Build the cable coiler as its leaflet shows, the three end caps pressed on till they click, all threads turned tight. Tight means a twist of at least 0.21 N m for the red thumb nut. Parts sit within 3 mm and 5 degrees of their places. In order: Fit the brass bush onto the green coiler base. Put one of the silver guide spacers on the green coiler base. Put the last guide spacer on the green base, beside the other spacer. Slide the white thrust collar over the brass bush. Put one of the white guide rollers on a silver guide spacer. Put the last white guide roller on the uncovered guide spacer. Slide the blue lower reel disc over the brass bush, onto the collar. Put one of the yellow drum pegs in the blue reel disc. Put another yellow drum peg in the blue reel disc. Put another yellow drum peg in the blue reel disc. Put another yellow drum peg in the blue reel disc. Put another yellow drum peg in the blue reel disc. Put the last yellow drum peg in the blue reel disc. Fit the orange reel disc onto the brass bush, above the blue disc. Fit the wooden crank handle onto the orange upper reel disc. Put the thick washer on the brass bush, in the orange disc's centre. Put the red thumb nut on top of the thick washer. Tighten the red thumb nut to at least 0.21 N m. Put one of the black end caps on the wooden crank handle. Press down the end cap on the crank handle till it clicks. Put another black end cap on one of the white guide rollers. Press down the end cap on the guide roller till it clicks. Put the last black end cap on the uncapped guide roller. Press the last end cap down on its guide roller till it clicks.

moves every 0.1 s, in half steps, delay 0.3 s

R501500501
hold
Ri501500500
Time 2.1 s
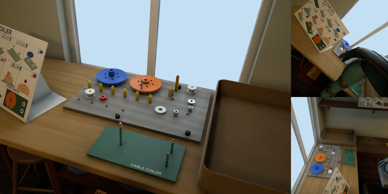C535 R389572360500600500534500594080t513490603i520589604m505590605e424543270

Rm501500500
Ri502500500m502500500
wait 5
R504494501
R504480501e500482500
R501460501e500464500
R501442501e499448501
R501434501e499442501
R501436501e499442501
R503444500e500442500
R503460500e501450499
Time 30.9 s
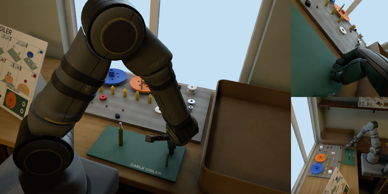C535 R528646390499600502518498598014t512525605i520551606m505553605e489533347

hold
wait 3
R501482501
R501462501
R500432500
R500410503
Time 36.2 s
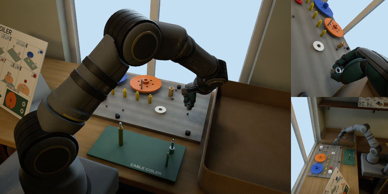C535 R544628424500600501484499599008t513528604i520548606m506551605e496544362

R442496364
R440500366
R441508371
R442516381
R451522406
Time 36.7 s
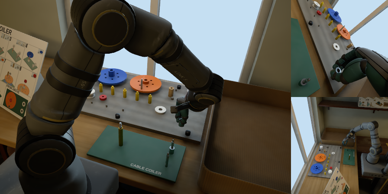C535 R533625398500600501484500599008t513528604i520548606m506551605e485531349

R465526433
R479522461
hold
hold
hold
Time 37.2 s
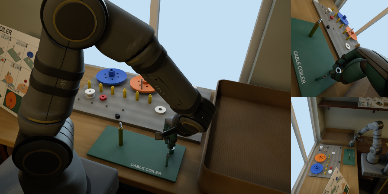C535 R523629378500600500484500599008t513528604i520548606m506551605e476527342

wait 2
R501506501
R500510500496500499500
R500516503491500497500
R500516506486500497500
R499516507487500499500
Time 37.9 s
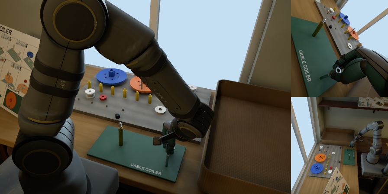C535 R523630376500600500484500599008t513528604i520548606m506551605e477527341

R500514506489500497500
R500510503
R500506500
R501504499
R501504496
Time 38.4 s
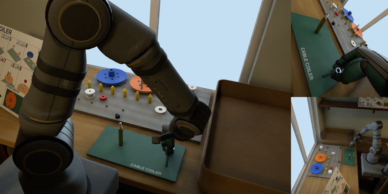C535 R522633377501600493484507598008t513528604i520548606m506551605e478527343

R501502496506500503500
R501502496511500503500
R503502497517500502500i499496499m499496498
R501504499517500502500
R501504499514500503500
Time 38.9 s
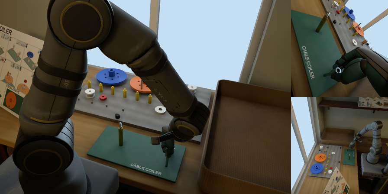C535 R522634376501600492484508598008t512528604i520548606m506551605e478528343

hold
hold
hold
hold
R501516501
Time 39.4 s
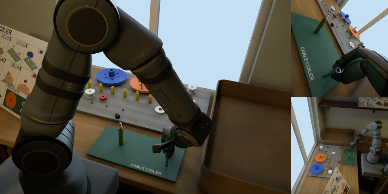C535 R523635376500600502483498599008t512528604i520548606m505550605e481529342

R501532501
R501550501
R500558503
R499552501
R499540501t501505499i499496499m500498500
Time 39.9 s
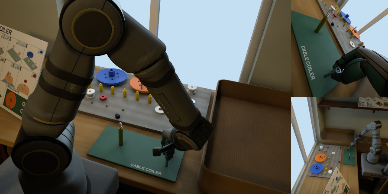C535 R523637376499600502483497599008t513528604i520548606m505550605e482529342

Rt500502500i500499500m500499500
Rt500499500i500501500m500501500
R500504500i500502500
Rt500498500i500502500m500502500
Rt500498500i500503500m500503500
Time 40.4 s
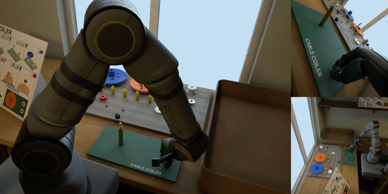C535 R523646376499600502483498599009t512528605i520549606m505550605e490533343

Rt500494500i500507500m500507500
Ri500508499
Ri500505499m501503500
hold
hold
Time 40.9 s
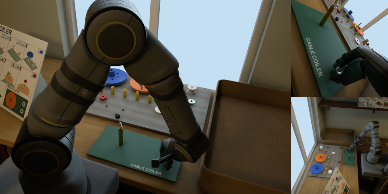C535 R523646376499600502483498599019t512523605i520554606m505556605e490533343

hold
R501478501
R501454501
R501420501
R502396507t501498500i500502500m500503500
R505390535499500501500t501492500i500508500m500508500
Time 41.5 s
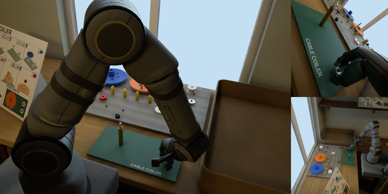C535 R523645376499600502483498599024t512521605i520558605m506557605e490533342

R510400568499500504500t500487500i500513500m500513500
R514430604t500488500i500512500m500512500
R514458630499500507500
R512484644499500507500
R506502653500500508500
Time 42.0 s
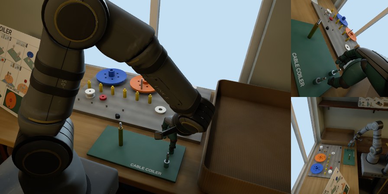C535 R524626382499600502484498599042t513512605i520567605m506567605e477527342

R501518653500500508500
R495528653500500508500
R492538650502500507500
R489546647502500507500
R488556640502500507500
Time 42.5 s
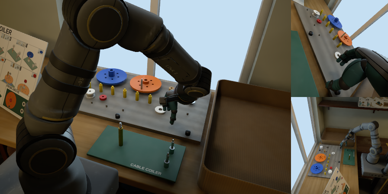C535 R525624409493600500483498599052t513507605i520572605m506572605e482530350

R487562629500500506500
R489562601
R493556571501500501500
R497540538
hold
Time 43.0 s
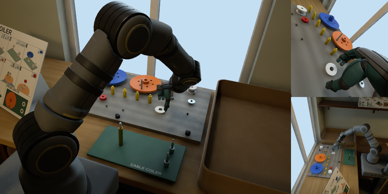C535 R523634437488599500483498599053t513507605i520572605m506572605e492541364

hold
hold
hold
hold
R500500500
